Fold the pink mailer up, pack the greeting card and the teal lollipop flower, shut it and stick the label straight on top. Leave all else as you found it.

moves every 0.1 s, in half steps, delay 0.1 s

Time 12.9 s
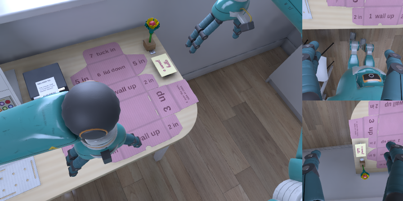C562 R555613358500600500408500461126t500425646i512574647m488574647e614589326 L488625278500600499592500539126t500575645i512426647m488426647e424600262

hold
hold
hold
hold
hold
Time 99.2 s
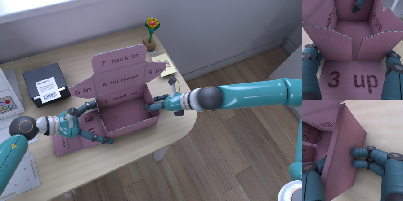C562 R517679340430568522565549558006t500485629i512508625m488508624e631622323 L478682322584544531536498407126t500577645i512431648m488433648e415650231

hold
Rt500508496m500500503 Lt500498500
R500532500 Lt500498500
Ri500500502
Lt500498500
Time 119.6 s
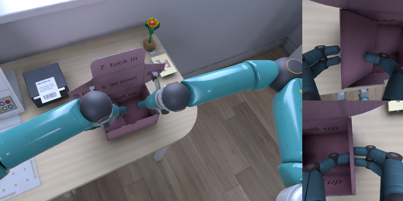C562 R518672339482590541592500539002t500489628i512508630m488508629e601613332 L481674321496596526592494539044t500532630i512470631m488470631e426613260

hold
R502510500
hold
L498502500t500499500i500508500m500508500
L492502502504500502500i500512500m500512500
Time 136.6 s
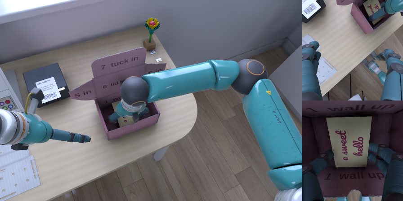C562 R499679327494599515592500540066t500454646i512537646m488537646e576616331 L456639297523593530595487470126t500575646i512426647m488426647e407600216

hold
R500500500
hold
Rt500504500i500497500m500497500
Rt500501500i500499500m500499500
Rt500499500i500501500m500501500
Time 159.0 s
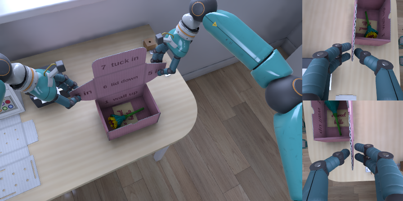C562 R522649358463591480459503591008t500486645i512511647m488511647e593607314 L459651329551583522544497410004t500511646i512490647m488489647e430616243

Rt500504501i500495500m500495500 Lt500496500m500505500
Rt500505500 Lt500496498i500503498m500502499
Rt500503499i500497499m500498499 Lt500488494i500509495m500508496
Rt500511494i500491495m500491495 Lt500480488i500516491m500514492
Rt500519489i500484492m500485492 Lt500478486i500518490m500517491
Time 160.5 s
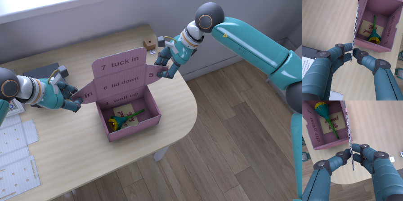C562 R523649354459591493488502599000t500492645i512504646m488505646e606604313 L461651326541584536568498426000t500506645i512494646m488493646e421615233

R495498468502562500500 L531500481500438500500
R491500468502564500500 L535500483502436500500
R487500470500564500500 L538500487500438500500
R483500473500564500500 L538500493500438500500
R481500475502564500500e476472499 L538500499500436500500
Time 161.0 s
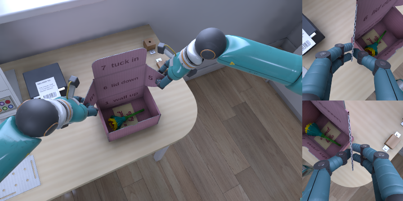C562 R522649347463591517544501590000t500492645i512505646m488505646e614599310 L469651321514584553597499475000t500506645i512494647m488493646e419610228

R477498477502562500500 L538500503500436500500
R475498481502562500500 L536500505500438500500
R475500485502560500500 L534502507500442500500
R477500487502554500500 L530502509500448500500
R480500491500544500500 L524502511500456502500
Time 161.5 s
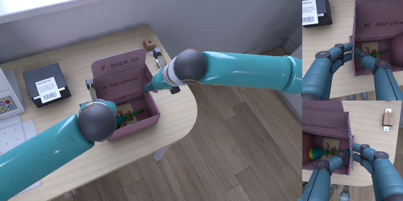C562 R517649341479591536586500551000t500492645i512505647m488505646e604594311 L477651321483583553595499531000t500507645i512494647m488493646e430607242

R486502491506532504500 L518504507506466504500
R497510486518518509500 L514514495518482507500
R505516480531506513500 L511522484529496513500
R509522480537500515500 L509526480535500517500
R509524480537496517500e520512501 L505530482537502517500
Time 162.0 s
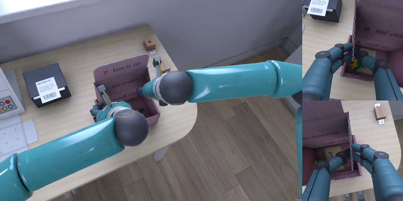C562 R515651338484584552596501527000t500492645i512505647m488505646e599593311 L482653321466575557584498553000t500507645i512494647m488494646e438609249

R511524484535492515500 L503530484535508519500
R512522488532486511500 L497528484529512519500e488518492
R512516494526480503500 L493522486519518517500
R510510498518480497500 L492512490509520514500
R506504500508488498500 L494506496502512508500
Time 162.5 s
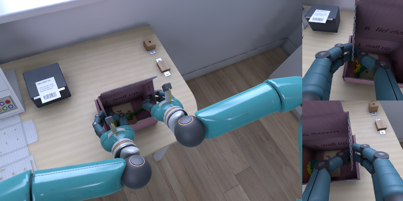C562 R518656335470563572593502538000t500492645i512505647m488505646e605598312 L482659317462549578589498545000t500507645i512494647m488493646e435614248

hold
hold
hold
Rt500513494i500489495m500490495
R500498498t500502499i500498499m500498499
Rt500499500i500501500m500501500
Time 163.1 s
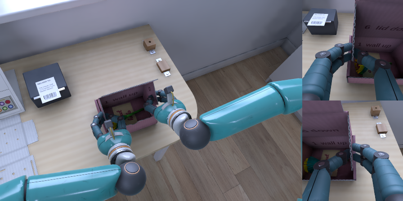C562 R519657335467560572591499542000t500492645i512505647m488505646e607599312 L481660316464547581592500540000t500507645i512494647m488494646e433614246

R500498498t500498500i500502500m500502500
R500498498t500497500i500503500m500503500
R502496496t500494500i500508500m500507500 L500502500
R506490490t500485500i500518499m500517500
R511482480498500498500t500483500i500520499m500520499
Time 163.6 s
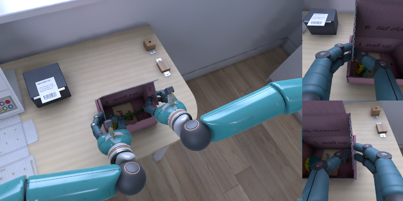C562 R519656334466560572591499542008t500486645i512511647m488511647e607598311 L481660316464547581592500540000t500507645i512494647m488493646e433614246

R519464461484500491500t500488500i500514500m500515500
R528448453466502487500t500494500i500507500
R541442472450514498500m500502500e551446470
R550440504442528512500
R547438520443538518500
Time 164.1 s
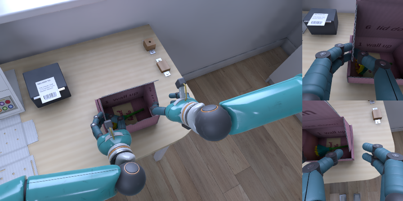C562 R527644325473579555593508535039t500472646i512527647m488527646e614589307 L481660316464547581592501540000t500507645i512494647m488493646e433614246

R539438523447542518500
R523440523457550516500
R511442524464558511500
R497444526470564505500
R487444527474566501500e442468506
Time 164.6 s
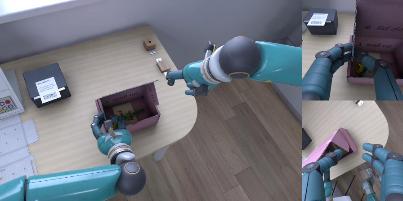C562 R534628331478593529594528482039t500472646i512528647m488527646e622585303 L481660316464547581592501540000t500507645i512494647m488493646e433614246

R477448525478566501500e432466505
R465454525482562501500 Lt500480488i500519490m500517491
R447466522486556503500
R427474517488548502500
R406484513490540502500
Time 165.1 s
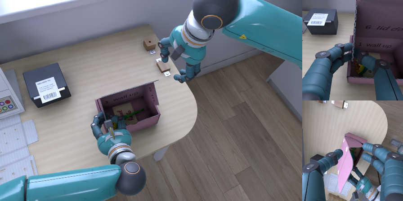C562 R525616337491598519568520429039t500472646i512528647m488527646e602577305 L481660316464547581592501540000t500507645i512494646m488494646e433614246

R390494510494536504500
R386498510496534504500
R392498508496530504500
R430500505498520504500
R474500503
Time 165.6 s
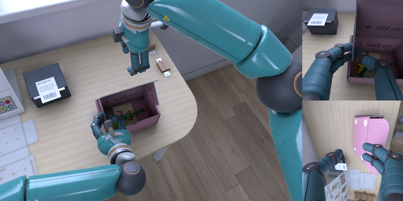C562 R496614339494599515542516411039t500472646i512528647m488527646e568578300 L481660316464547581592501540000t500507645i512494646m488494646e433614246

hold
hold
hold
hold
hold
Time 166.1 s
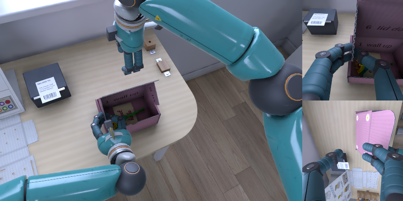C562 R495614340493599516540517410039t500472646i512528647m488527646e564578299 L481660316464547581592501540000t500507645i512494646m488494646e433614246

R498500502
hold
hold
hold
R502516492
R503532482500502500500
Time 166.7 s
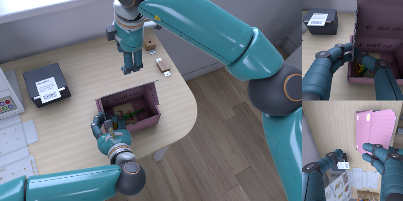C562 R495614340493598516540517410039t500472646i512528647m488527646e564578299 L481660316464547581592501540000t500507645i512494646m488494646e433614246

R505538480500504500500
R505536478
R509530470e530496509
R513522464502500500500
R515520463504500502500
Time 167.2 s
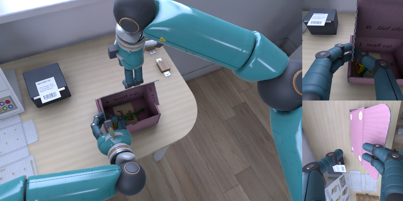C562 R496623334493598516539518410039t500472646i512528647m488527646e571579302 L481660316465547581592501540000t500507645i512494646m488494646e433614246

R513526469506500504500
R511532478508500504500 Lt500479489i500517492m500518491
R507536484508500504500m500501501
R504538492508500504500m500502501
R500538500508500504500
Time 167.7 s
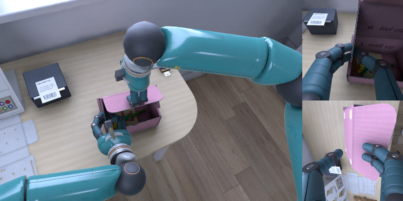C562 R500630326490597522538524411038t500472646i512527646m488526646e579579305 L481660316465547581592501540000t500507645i512494646m488493646e433614246

R498536504
R498534508500500500500
R496532510494500496500
R494532512490500494500
R493530514484500493500
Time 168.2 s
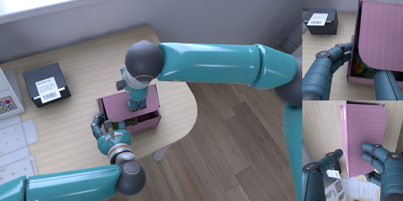C562 R499639327490597524538526411038t500472646i512526646m488528647e580583306 L481660316464547581592501540000t500507645i512494646m488493646e433614246

R493532516478500491500i500502501
R493530516476500491500i500501501
R495524516480500491500m500499500
R496520512488500494500m500497500
Rt500504499i500496499m500496499
